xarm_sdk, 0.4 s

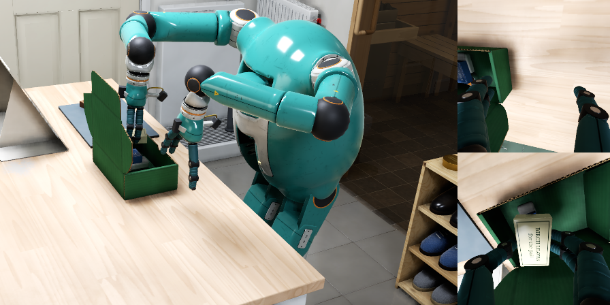R 486 -35 113, 10 -3 -99, 29 96 0, 46, tips 0 -32 145, 12 32 146, -12 31 147. L 460 219 134, 10 -16 -98, 1 99 -16, 126, tips 0 75 145, 12 -74 147, -12 -74 146. Base. Camera 1115 1517 900, -47 -77 -44, -87 49 7
right.set_servo_cartesian([485.5, -34.6, 113.1, -179.9, 5.8, 163.4])
right.set_gripper_position(312)
right.move_thumb(0.0, -31.9, 145.3)
right.move_index(11.5, 31.7, 146.3)
right.move_middle(-11.5, 31.3, 146.6)
left.set_servo_cartesian([460.0, 219.4, 133.7, -170.8, 5.6, -179.9])
left.set_gripper_position(850)
left.move_thumb(0.0, 75.2, 145.4)
left.move_index(11.5, -73.8, 146.6)
left.move_middle(-11.5, -73.6, 146.5)
base.move(0.0, 0.0, 0.0)

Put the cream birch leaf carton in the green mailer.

right.set_servo_cartesian([488.5, 32.1, 110.9, -180.1, 5.9, 179.6])
right.set_gripper_position(212)
right.move_thumb(0.0, -18.3, 142.3)
right.move_index(11.5, 20.9, 144.4)
right.move_middle(-11.5, 20.5, 144.7)
left.set_servo_cartesian([459.9, 219.2, 133.6, -170.7, 5.6, -179.9])
left.move_thumb(0.0, 74.9, 145.1)
left.move_index(11.5, -74.1, 146.5)
left.move_middle(-11.5, -74.0, 146.3)
base.move(0.1, -0.1, 0.0)
